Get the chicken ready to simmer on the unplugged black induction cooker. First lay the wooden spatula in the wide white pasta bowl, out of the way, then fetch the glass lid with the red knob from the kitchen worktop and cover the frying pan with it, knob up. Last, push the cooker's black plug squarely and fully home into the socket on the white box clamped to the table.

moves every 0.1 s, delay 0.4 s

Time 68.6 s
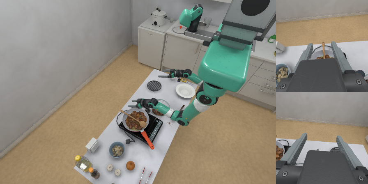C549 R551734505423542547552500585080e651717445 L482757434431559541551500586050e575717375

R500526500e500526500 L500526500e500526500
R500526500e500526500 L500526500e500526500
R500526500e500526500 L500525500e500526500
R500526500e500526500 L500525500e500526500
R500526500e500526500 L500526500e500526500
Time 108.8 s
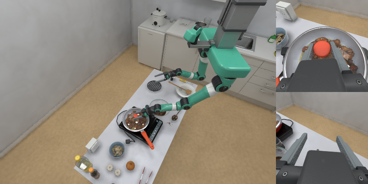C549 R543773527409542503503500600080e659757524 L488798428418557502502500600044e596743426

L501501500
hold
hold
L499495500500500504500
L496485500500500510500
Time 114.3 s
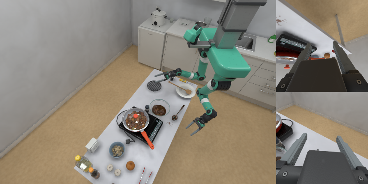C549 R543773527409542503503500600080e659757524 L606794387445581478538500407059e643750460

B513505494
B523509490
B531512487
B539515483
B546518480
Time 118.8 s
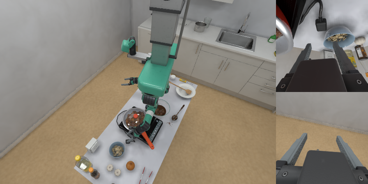C549 R456789534415542530533500594080e566773495 L474810380441581496508500400059e531766439

L501536499500500497500
L500532499
L500526499
L499522500500500499500
L499519500
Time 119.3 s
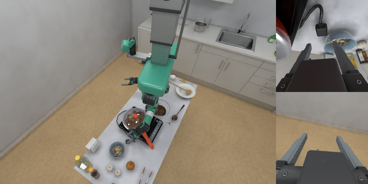C549 R456789534415542530533500594080e566773495 L474819380443582496508500400059e532766438

L499513500
hold
hold
hold
hold
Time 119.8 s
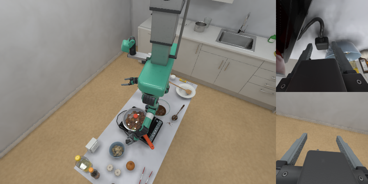C549 R456789533415542530533500594080e566773495 L474830380444583496507500400053e533767436

hold
hold
L501500500
hold
hold
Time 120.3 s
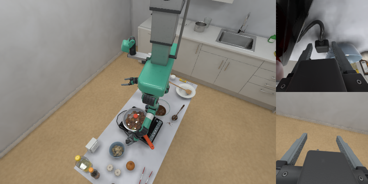C549 R456789534415542530533500594080e566773495 L474830380444583496507500400053e533767436

hold
L500500500500500500460
L500500500500500500460
L500500500500500500460
L500500500500500500460
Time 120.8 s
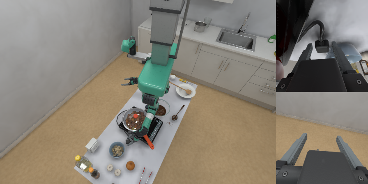C549 R456789534415542530533500594080e566773495 L474830380444583496507500400053e533767436

L500500500500500500464
hold
hold
hold
L497488501
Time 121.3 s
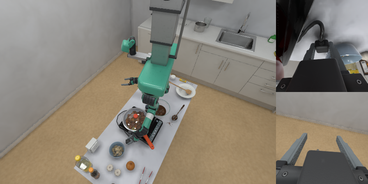C549 R456789534415542530533500594080e566773495 L474830380444583496507500400035e533767436

L494476501501499500500
L489466502504496501500
L485463502508492502500
L480468503513486504500
L477475504518481505500
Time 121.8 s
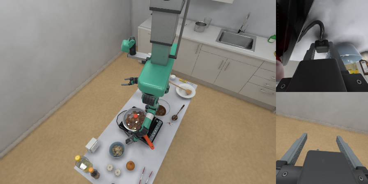C549 R456789534415542530533500594080e566773495 L474828380444583496508500400035e534767436

L474484504521479506500
L473488504522478506500
L472491504523478505500
L473493504523478505500
L474495503524478504500
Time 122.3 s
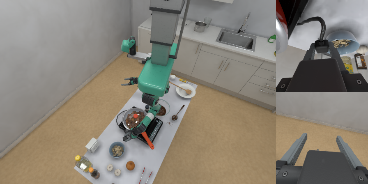C549 R456789533415542530533500594080e566773495 L466815382442581499525517405035e537768430

L476497501524479504500
L479498499525479503500
L480498498525480502500
L481498497525480501500
L481499496525481501500
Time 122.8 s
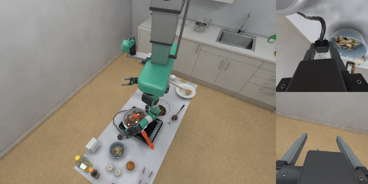C549 R456789534415542530533500594080e566773495 L455812383435576506551549429035e535771422

L481499495525481500500
L481499493526481499500
L481500492526482498500
L481500491526482497500
L482501490526482496500
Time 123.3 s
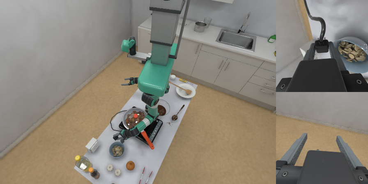C549 R456789533415542530533500594080e566773495 L446811382431571514565570470035e529773416

L483500489526482495500
L482501487526483494500
L481501485526483494500
L479501484526483493500
L479501483526484492500
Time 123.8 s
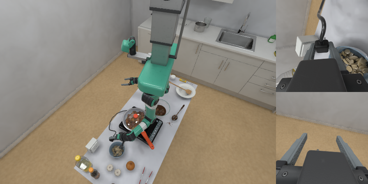C549 R456789534415542530533500594080e566773495 L437811379429567522570569517035e522775408

L480501483526484492500
L480501482526484492500
L481501482526484491500
L481501481526485490500
L481502477525486490500
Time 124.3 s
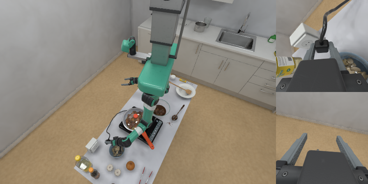C549 R456789534414542530533500594080e566773495 L429812372429564530567547558035e512774397

L481502475522488491500
L482502475514493494500
L485501479507498498500
L490500487
hold
